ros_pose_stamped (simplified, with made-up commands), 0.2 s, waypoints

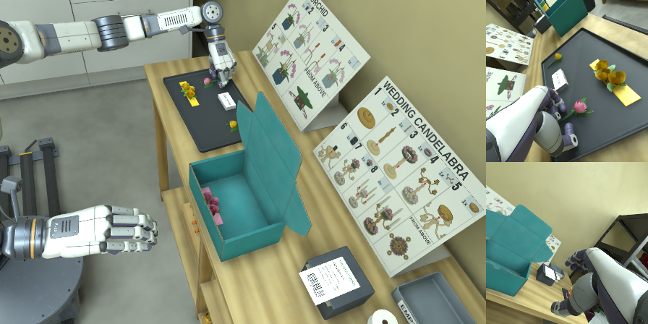R 597 -90 1079, 55 34 -76, 65 41 64, 74, tips 15 2 125, 21 91 126, 4 91 126, -13 92 122, -27 92 108. L 483 652 821, 0 0 -100, -73 68 0, 12, tips 17 -28 106, 17 -67 107, 6 -43 74, -10 -40 66, -21 -39 60. Base. Camera 823 -368 1718, -12 62 -77, 94 33 11
right_pose: {position: {x: 0.5972, y: -0.0903, z: 1.0790}, orientation: {x: 0.454, y: 0.823, z: 0.298, w: 0.169}}
right_gripper: {position: 0.0742}
right_thumb: {thumb_x: 0.0151, thumb_y: 0.0021, thumb_z: 0.1246}
right_index: {index_x: 0.0213, index_y: 0.0915, index_z: 0.1255}
right_middle: {middle_x: 0.0044, middle_y: 0.0913, middle_z: 0.1255}
right_ring: {ring_x: -0.0126, ring_y: 0.0920, ring_z: 0.1215}
right_little: {little_x: -0.0272, little_y: 0.0918, little_z: 0.1083}
left_pose: {position: {x: 0.4827, y: 0.6520, z: 0.8210}, orientation: {x: -0.400, y: 0.917, z: 0.001, w: 0.000}}
left_gripper: {position: 0.0123}
left_thumb: {thumb_x: 0.0175, thumb_y: -0.0278, thumb_z: 0.1062}
left_index: {index_x: 0.0174, index_y: -0.0668, index_z: 0.1074}
left_middle: {middle_x: 0.0061, middle_y: -0.0434, middle_z: 0.0741}
left_ring: {ring_x: -0.0100, ring_y: -0.0403, ring_z: 0.0656}
left_little: {little_x: -0.0214, little_y: -0.0389, little_z: 0.0597}
base: {forward: 0.0000, left: 0.0000, turn_left: 0.000}

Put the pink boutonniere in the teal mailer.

right_pose: {position: {x: 0.5973, y: -0.0903, z: 1.0789}, orientation: {x: 0.454, y: 0.823, z: 0.298, w: 0.169}}
right_gripper: {position: 0.0746}
right_thumb: {thumb_x: 0.0151, thumb_y: 0.0019, thumb_z: 0.1246}
right_index: {index_x: 0.0213, index_y: 0.0917, index_z: 0.1255}
right_ring: {ring_x: -0.0128, ring_y: 0.0915, ring_z: 0.1213}
right_little: {little_x: -0.0279, little_y: 0.0941, little_z: 0.1080}
left_pose: {position: {x: 0.4827, y: 0.6520, z: 0.8201}, orientation: {x: -0.399, y: 0.917, z: 0.001, w: 0.001}}
left_gripper: {position: 0.0126}
left_thumb: {thumb_x: 0.0177, thumb_y: -0.0274, thumb_z: 0.1062}
left_index: {index_x: 0.0174, index_y: -0.0669, index_z: 0.1073}
left_middle: {middle_x: 0.0059, middle_y: -0.0433, middle_z: 0.0741}
left_ring: {ring_x: -0.0100, ring_y: -0.0403, ring_z: 0.0654}
left_little: {little_x: -0.0212, little_y: -0.0388, little_z: 0.0600}
base: {forward: 0.0001, left: -0.0002, turn_left: 0.000}
